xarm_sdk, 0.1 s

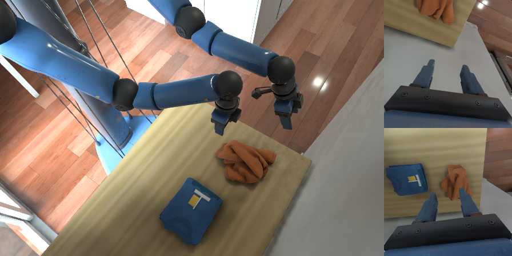R 602 -5 320, 0 0 -100, 4 100 0, 49. L 787 119 325, 37 3 -93, -7 100 0, 58. Base. Camera 757 -416 1135, -26 38 -89, 87 49 -5
right.set_servo_cartesian([602.4, -5.3, 320.3, 179.9, -0.2, 177.7])
right.set_gripper_position(443)
left.set_servo_cartesian([787.3, 119.4, 324.9, 179.7, 21.7, -176.2])
left.set_gripper_position(526)
base.move(0.0, 0.0, 0.0)

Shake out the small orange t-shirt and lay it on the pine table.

right.set_servo_cartesian([602.7, -6.0, 320.2, 179.9, -0.2, 177.7])
left.set_servo_cartesian([787.0, 119.1, 324.8, 179.8, 21.7, -176.2])
left.set_gripper_position(499)
base.move(0.1, -0.1, 0.0)
